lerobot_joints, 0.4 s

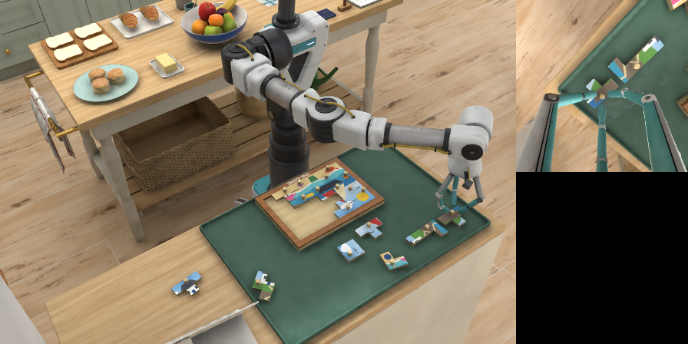R joints 98 -1 -83 37 -95 95 22, 708 78 48, 0 0 -100, -96 -27 0, 26, tips 0 -19 199, 17 10 200, -17 10 200. Torso joints 248. Base. Camera 1322 -860 1193, -64 35 -69, 53 84 -7
{"j1.pos": 98.3, "j2.pos": -0.7, "j3.pos": -82.9, "j4.pos": 37.3, "j5.pos": -95.5, "j6.pos": 94.8, "j7.pos": 22.0, "grip.pos": 15, "thumb_x.pos": 0.0, "thumb_y.pos": -19.3, "thumb_z.pos": 199.2, "index_x.pos": 17.0, "index_y.pos": 9.7, "index_z.pos": 199.7, "middle_x.pos": -17.3, "middle_y.pos": 9.9, "middle_z.pos": 199.8, "t1.pos": 248.5, "forward.pos": 0.0, "left.pos": 0.0, "turn_left.pos": 0.0}

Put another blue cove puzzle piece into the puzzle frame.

{"j1.pos": 97.2, "j2.pos": -0.5, "j3.pos": -83.3, "j4.pos": 38.0, "j5.pos": -95.8, "j6.pos": 93.6, "j7.pos": 22.5, "grip.pos": 9, "thumb_x.pos": 0.0, "thumb_y.pos": -15.9, "thumb_z.pos": 199.2, "index_x.pos": 14.2, "index_y.pos": 8.3, "index_z.pos": 199.5, "middle_x.pos": -13.5, "middle_y.pos": 7.5, "middle_z.pos": 199.7, "t1.pos": 248.4, "forward.pos": 0.0, "left.pos": 0.2, "turn_left.pos": 0.0}
